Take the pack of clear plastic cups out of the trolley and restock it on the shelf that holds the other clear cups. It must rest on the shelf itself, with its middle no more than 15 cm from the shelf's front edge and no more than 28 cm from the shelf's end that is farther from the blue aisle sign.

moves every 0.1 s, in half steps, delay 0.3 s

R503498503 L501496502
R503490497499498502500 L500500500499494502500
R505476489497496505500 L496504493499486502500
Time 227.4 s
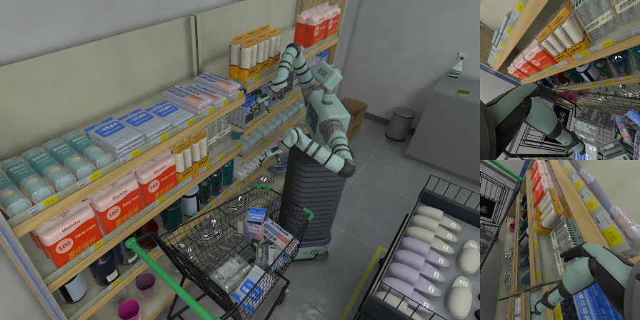C539 R535736661500600500401500487081t513490603i518589604m503590605e582670732 L545760572500600500599500513081t513510603i518411604m503411605e631741545

R507464481495494511500 L491508485499478502500
R509454475495492513500 L488512482499470504500
R512448472494490515500 L487516480499466504500
R510448471492490514500 L485516479499466504500
R509450473492490514500 L485514479498466506500
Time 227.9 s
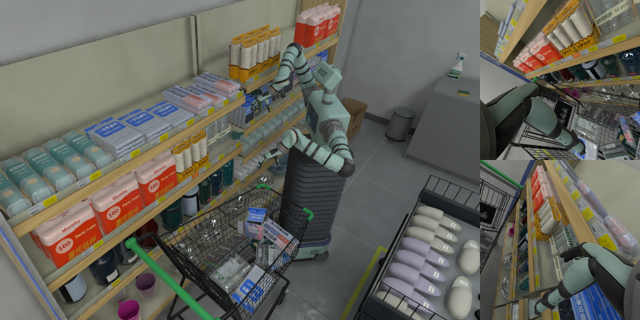C539 R535731657495600498401495484081t513490603i518589604m503590605e584669732 L543762569499600500597501525081t513510603i518411604m503411605e631740545

R509448473494490515500e503498497 L485514479498466506500
R510448471494490515500e497502497 L485516479499466504500
R508448471492490514500e504500493 L484516481497466503500
R508450471492488514500 L485516479497466503500
R510450471492488514500e498500493 L485514479498466506500
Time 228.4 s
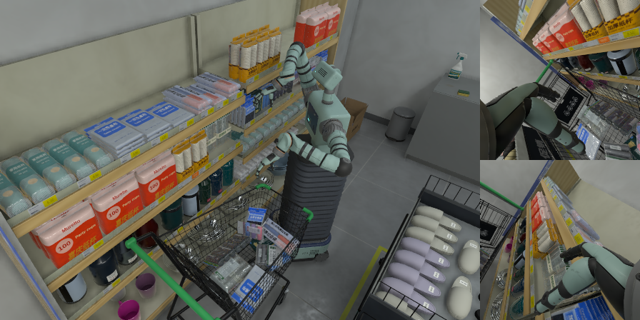C539 R537717648482598491405480475081t513490603i518589604m503590605e587668731 L538767563495600499583505555081t513510603i518411604m503411605e627739545

R512448472494490515500e494502492 L485514479498466506500
R510448471494490515500 L487516480499466504500
R508450471492490514500 L485516479499466504500
R510450471492490514500 L485514479497466503500
R509450473492490514500 L484514481497466503500
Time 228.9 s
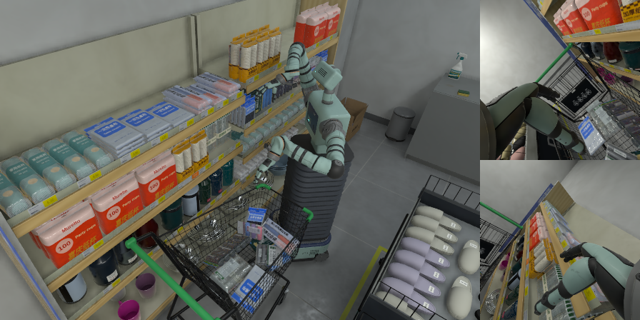C539 R539703639470594483412466468081t513490603i518589604m503590605e588667729 L533772556493600496561508579081t513510603i518411604m503411605e619743546

R509448473492490514500 L484514481498466506500
R510448471494490515500 L487516480498466506500
R510450471494490515500 L487516480499466504500
R510450471492490514500 L485514479499466504500
R510448471492490514500 L485514479497466503500
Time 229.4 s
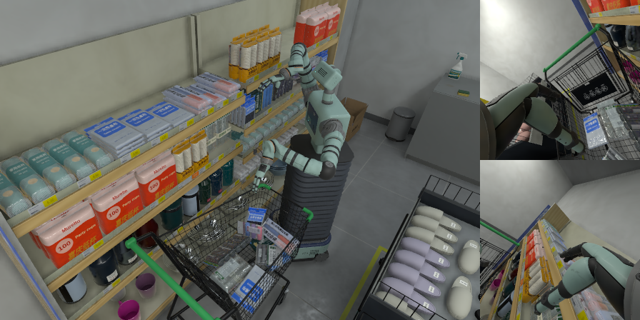C539 R540690630460588473420453462081t513490603i518589604m503590605e590667726 L529777550491599492532510594081t513510603i518411604m503411605e610748548

R509448473492490514500 L485516479497466505500
R509450473492488514500 L485516479498466506500
R509450473492488514500 L484514481499466504500
R508450471492490514500 L484514481499466504500
R508450471493490517500 L485514479497466505500
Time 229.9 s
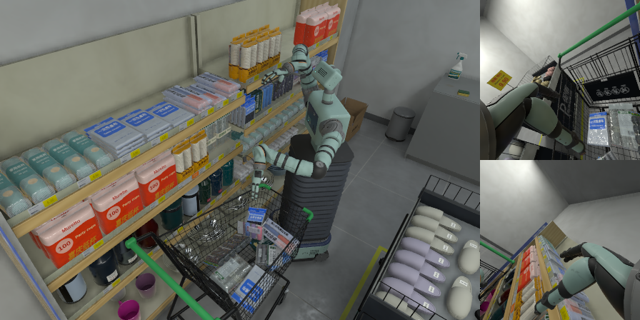C539 R542676621452580464431441459081t513490603i518589604m503590605e591667721 L524783543491599488499511599081t513510603i518411604m503411605e601751552

R510450471493490517500 L485516479497466505500
R509450473492490514500 L486514482499468504500
R508454477493490513500 L488512482499470504500
R507462483493492511500 L490508485499474504500
R505470487496494509500 L492506490497480503500e473512526
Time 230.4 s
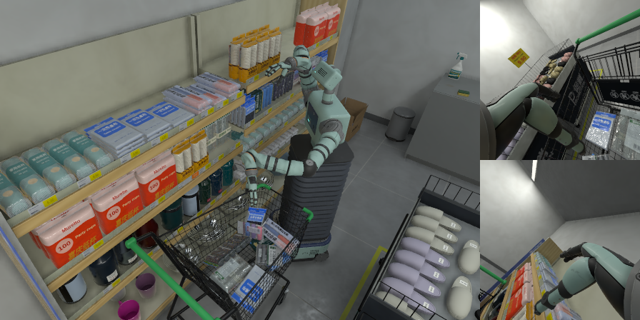C539 R543663612446571455444429456081t513490603i518589604m503590605e592669715 L519788536492599485467512594081t513510603i518411604m503411605e590753559

R506480493496496507500 L497502497498488501500e482514520
R504490499
L503496503
hold
hold
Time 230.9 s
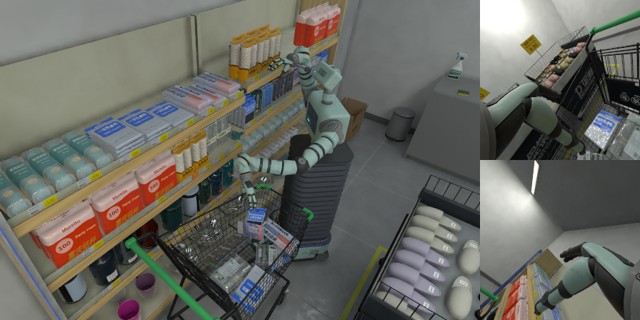C539 R544655608443565449452424456081t513490603i518589604m503590605e592671710 L516791532493598483449511585081t513510603i518411604m503411605e582755565

hold
hold
R505496505
hold
R505496505
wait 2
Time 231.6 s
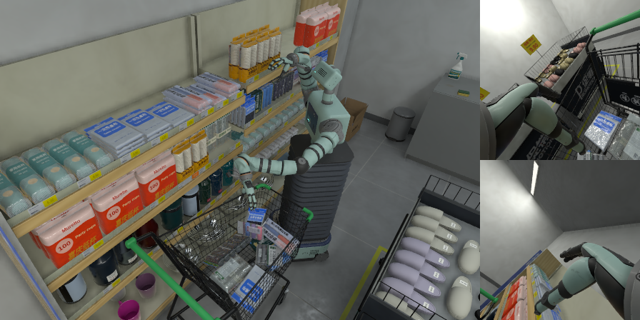C539 R544655608443564448452423457081t513490603i518589604m503590605e592670710 L516791532493598483450512586081t513510603i518411604m503411605e582755566

hold
Le499486498
Le502464492
Le502452492
Le495450497
Le496452501
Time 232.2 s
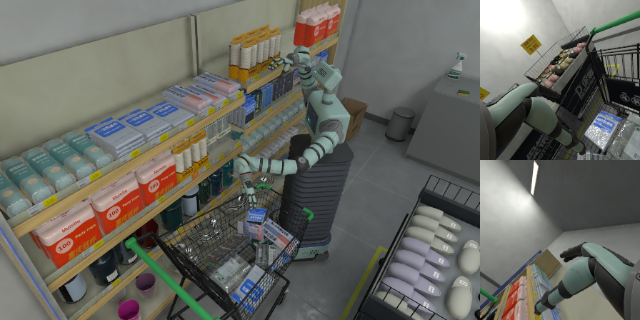C539 R544655608443564448452423457081t513490603i518589604m503590605e592670710 L516791532493598483450512586081t513510603i518411604m503411605e582754565

Le493454504
Le492452508
Le491460510
Le493460513
Le485458517
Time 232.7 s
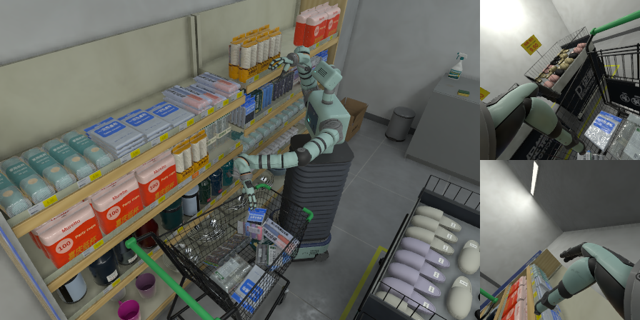C539 R544655608443564448452423457081t513490603i518589604m503590605e592670710 L516791533493598482450512586081t513510603i518411604m503410605e582741564

Re499502498 Le484460523
Le483462526
Le482466528
Le484470529
Le488482522
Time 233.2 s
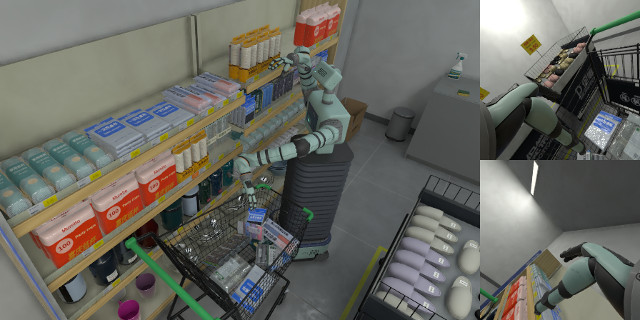C539 R544655608443564448452423457081t513490603i518589604m503590605e592670710 L516791533493598483450511586081t513510603i518411604m503410605e579729568

hold
hold
hold
hold
R503502505 L501502502
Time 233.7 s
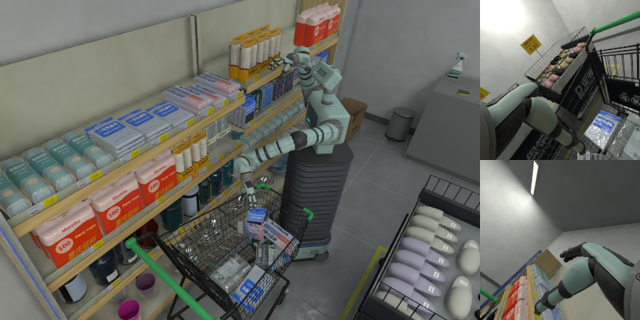C539 R544655608443564448452423457081t513490603i518589604m503590605e592671710 L516791533493598483450511586081t513510603i518411604m503410605e576722573

R500512506e497514497 L501512502e499522496
R499522504e495528497 L501522502e501534490
R501534502e491540494 L503532503e501542488
R501540502e490544497 L502538501e501546488
R499546504e490546499 L501546502e499552487
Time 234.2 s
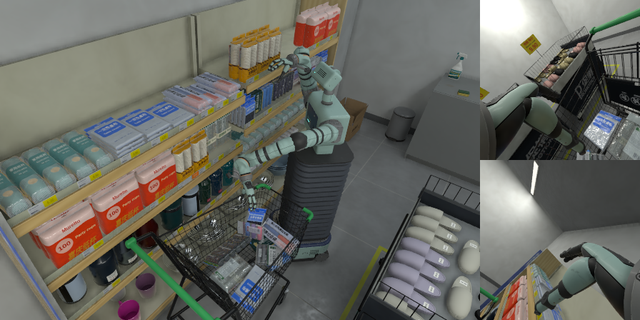C539 R544657608443564448452423457081t513490603i518589604m503590605e592671710 L516794533493598483450512586081t513510603i518411604m503410605e576724573

R501552504501500498500e489544501 L501552502e497556489
R503546505e490542499 L503544503e497550489
R503538505e490542497 L503536503e499544489
R503536505e490542497 L501536502500500500500e496542491
R501538502e488544497 L504538501e496544491
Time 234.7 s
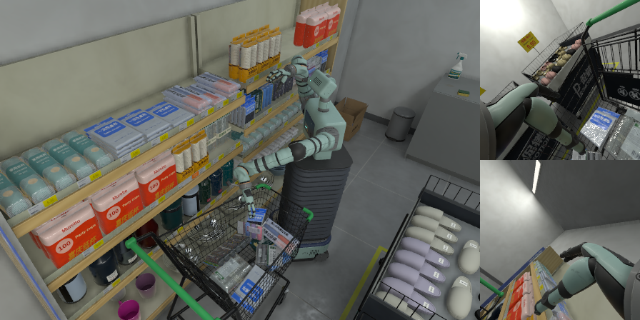C539 R543671608444565449452424456081t513490603i518589604m503590605e590682711 L516808532493598483450512586081t513510603i518411604m503410605e576737570

R501536502e488542497 L501536502e496542491
R501534502e490540497 L501534502e496540491
R503534505e490540497 L501532502e496540491
R503538505e488542499 L503536503e496542491
R503538503e488544497 L503536503e494542490
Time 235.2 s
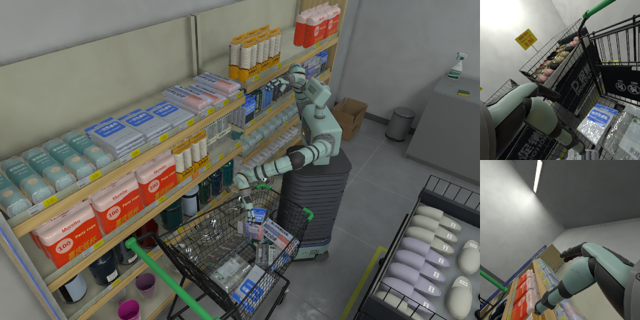C539 R543682608444565449452424456081t513490603i518589604m503590605e587694711 L516819532493598483450512586081t513510603i518411604m503410605e576748566

R501538502e488544497 L501538502e494542492
R501536502e486544496 L501536502e491538494
R501538504e486544498 L501536502e490530499
R503538505e484546498 L501536502e487526503
R503538505e476550496 L501536502501500498500e484526504
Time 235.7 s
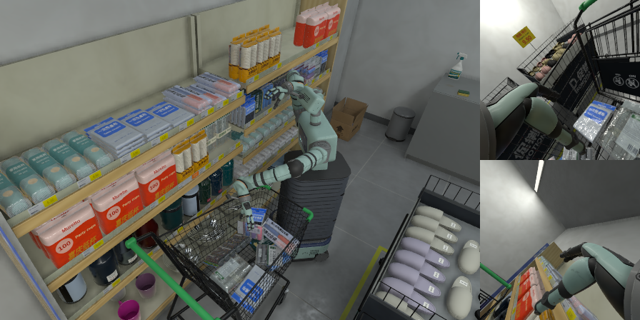C539 R542693608444565449452424456081t513490603i518589604m503590605e585705711 L516830533493598483450512586081t513510603i518411604m503410605e575758563

R503536503e471552492 L501534502e484524504
R503538503e467554493 L503536503e486524505
R503538503e465556491 L503536503e486524507
R505536503e466558489 L503534503e484524506
R505536503e464560486 L502534501e486526507
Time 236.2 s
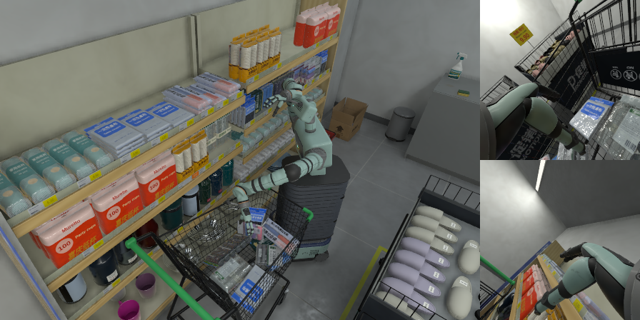C539 R542704608444565449452424456081t513490603i518589604m503590605e580717711 L516841533494598483450512586081t513510603i518411604m503410605e573765563

R507534504e465562485 L502532501e487530503
R507526504e470562482 L500534500e490536497
R508518502499500502500e478552482 L499534502501500498500e486540496
R508510502e487532488 L499524502e486530498
R511500505e491512494
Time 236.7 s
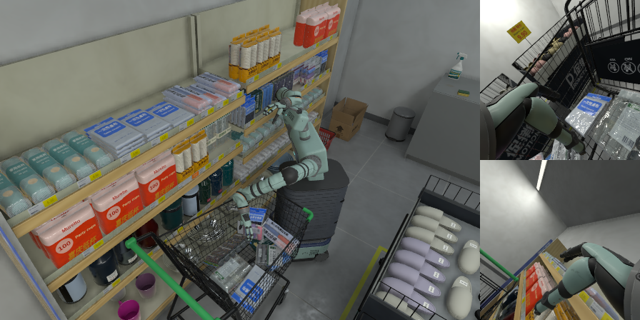C539 R543715608444565449452424456081t513490603i518589604m503590605e571733709 L516852532494598483450511586081t513510603i518411604m503410605e571771564

hold
hold
hold
R496500501
Lt500506498i501490496m500489498
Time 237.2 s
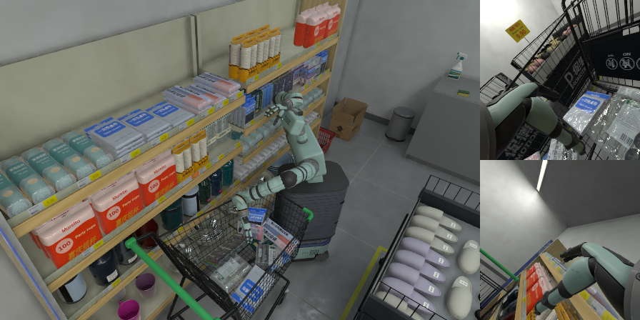C539 R545716608443565449452424456081t513490603i518589604m503590605e569739707 L516856532494598483450512586081t513510603i518411604m503410605e570776563

Lt499513494i502492496m500483494
Lt499513494i502493497m500483494
Li502493496m500484492
Li501493496m500489494
Li501493496m500491495
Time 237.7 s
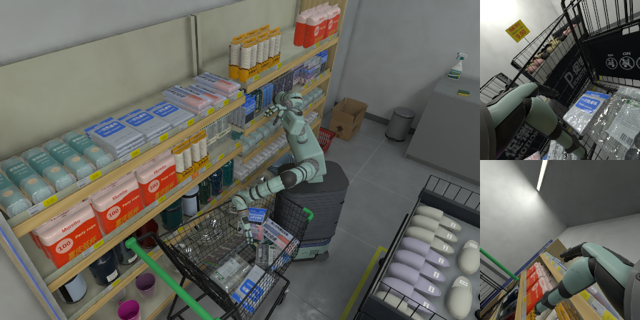C539 R544716608444565449452424456081t513490603i518589604m503590605e569740707 L516856532495598483450512586081t512519600i519405602m503398602e570776563

Li500493496m500494497
Li500493496m500496498
Li500494496m500496498
Li501494495m500496497
Li501494495m500497498
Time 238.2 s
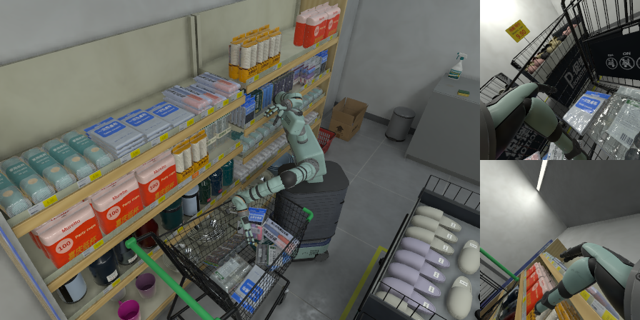C539 R544716608444565449452424456081t513490603i518589604m503590605e569740707 L516856532495598483450512586081t512522598i520397597m503381594e570776563

Li501494495
Li501494495
Li501494495
Li500494494
L503494503i500496496
L503494503501500498500
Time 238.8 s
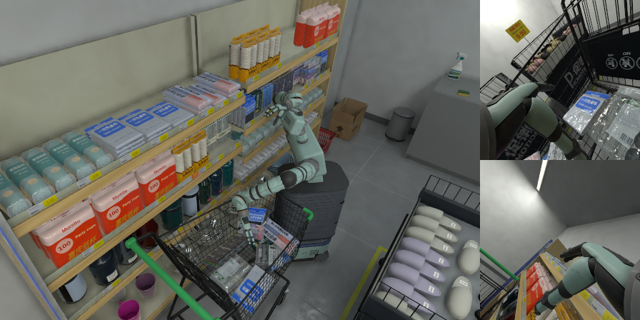C539 R544716608444565449452424456081t513490603i518589604m503590605e569740707 L516856532495598483450512586081t512523598i521389592m503376591e570776563

L503494503i500497497
Li500498498
hold
hold
Li499509508m500511508
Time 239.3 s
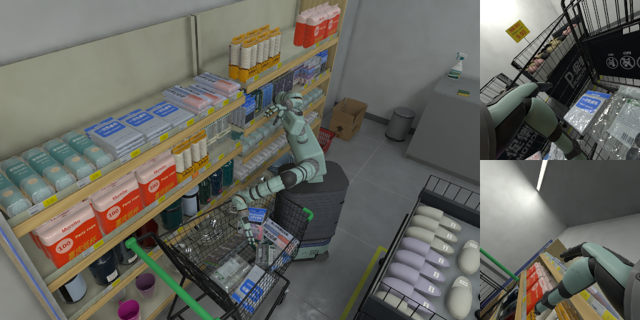C539 R544716608444565449452424456081t513490603i518589604m503590605e569740707 L516856532496599484450512586081t512523598i521384587m503376591e570776563

Li498511510m500515511
Li498511509m500514509
Li499509506m500510505
Lm500507503
Lm500506502
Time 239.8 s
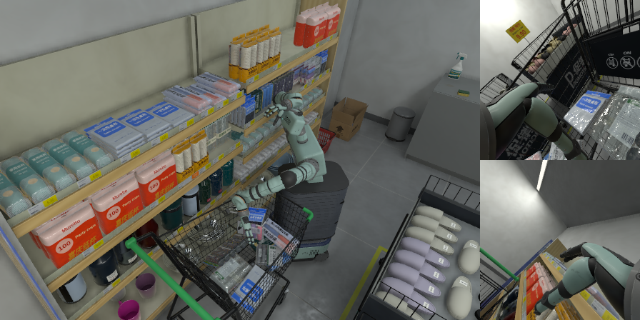C539 R544716608444565449452424456081t513490603i518589604m503590605e569740707 L516856533496599484450512586081t512523598i521390592m503385598e570776563

Lm500504501
hold
hold
L498518491501498504500
L495544480502498509500e492544483
L489566470503498511500e493568473
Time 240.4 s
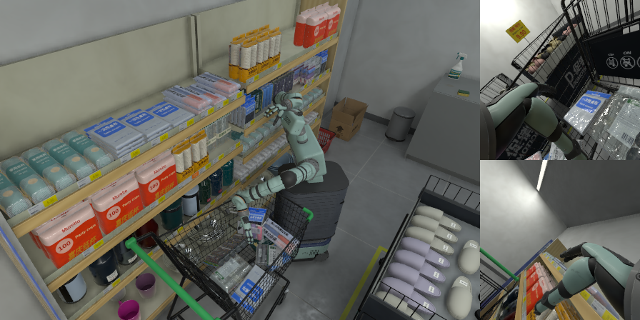C539 R544716608444565449452424456081t513490603i518589604m503590605e569740707 L516856533496599484450512586081t512523598i519399598m503399604e570776563

Re497502497 L487578462505496514500e495580472
L486582459504496516500e493584478
L488584460506496516500
L489586462506498516500
L488586468505498514500
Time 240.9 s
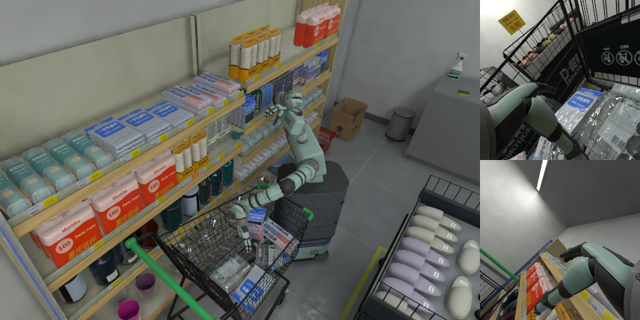C539 R544716608444565449452424456081t513490603i518589604m503590605e569740707 L513867527490598486448507585081t512523598i519399598m503399604e569788558

L488582474503498511500
L491576481501498511500
L493562488
L495544495501500504500
L500522500
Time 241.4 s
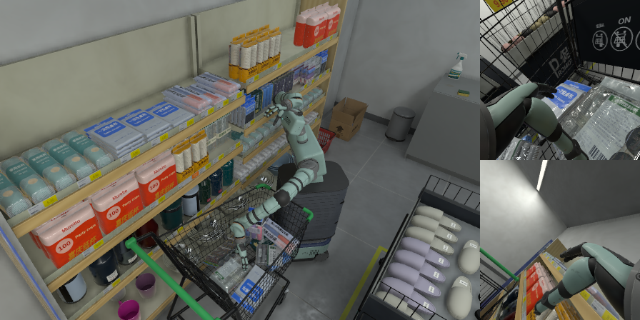C539 R544716608444565449452424456081t513490603i518589604m503590605e569740707 L509894516478597491444495583081t512523598i519399598m503399604e564807558

L501504502
hold
hold
hold
L501500502
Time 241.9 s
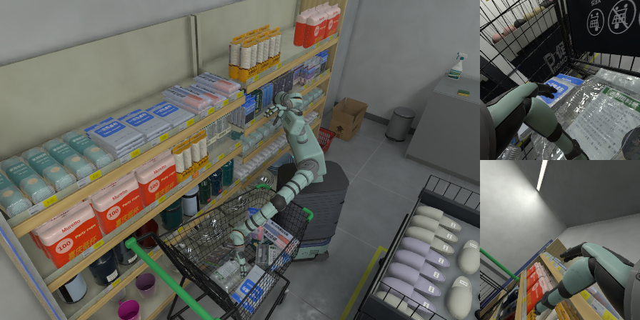C539 R544716608444565449452424456081t513490603i518589604m503590605e569740707 L507905514475596492444493582081t512523597i519399598m503399604e561817561

L501504502
L501506504
L501506504
L501506504
L501506504
L501506502
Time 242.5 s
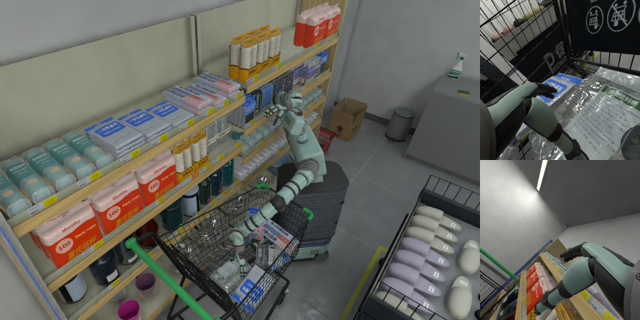C539 R544716608444565449452424456081t513490603i518589604m503590605e569740707 L507907515475596492444493582081t512523597i519399598m503399604e561819562

L501506502498502501500
L501506504
L503506505
L501506504
L501506504
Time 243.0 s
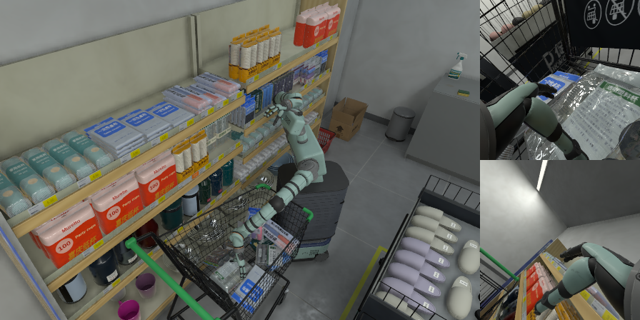C539 R544716608444565449452424456081t513490603i518589604m503590605e569740707 L506910515475596491444493583081t512523597i519399598m503399604e560822563

L503506503
L501508502
L501508502500500500500
L501510504
R501498502 L501510504
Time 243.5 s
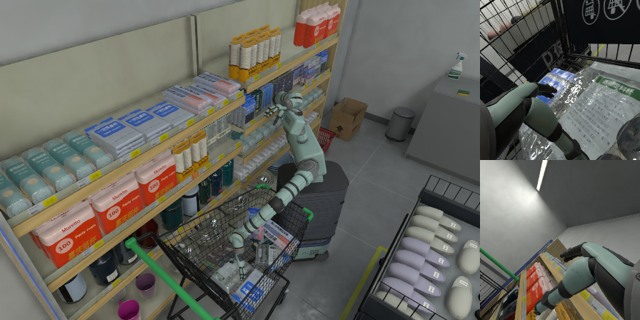C539 R544716608444565449452424457081t513490603i518589604m503590605e569740707 L506913515474596491445493583081t512524597i519399598m503399604e559824564

L501510502
L501512502
L501512504
L501514504
L501514502
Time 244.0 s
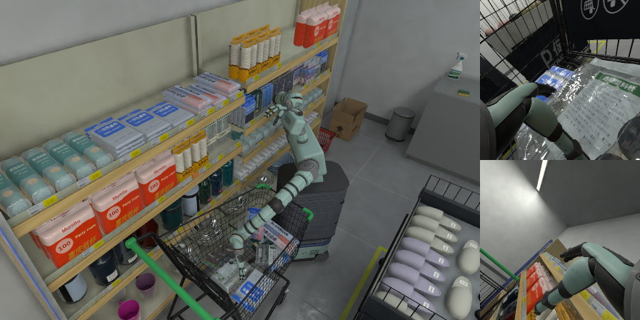C539 R545716608443565449452424457081t513490603i518589604m503590605e569740707 L506915515474596492445492583081t513525596i520398598m503399604e559828565

L501514504
L501516504
L503514505
hold
hold
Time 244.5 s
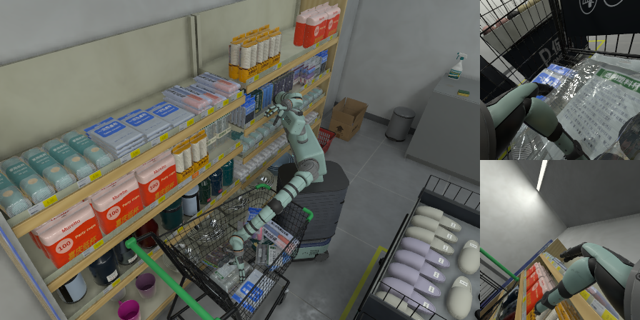C539 R545716608443565449452424457081t513490603i518589604m503590605e569740707 L506918515473596492445491583081t514527595i520398598m503399604e559831567

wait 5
Lt497496502i499507504m500510502
Lt498489506i499516507m500518504
Lt498481509i499516507m500518504
Lt499482508i500517506m499518502
L501508504t500473509i500517504m500518500
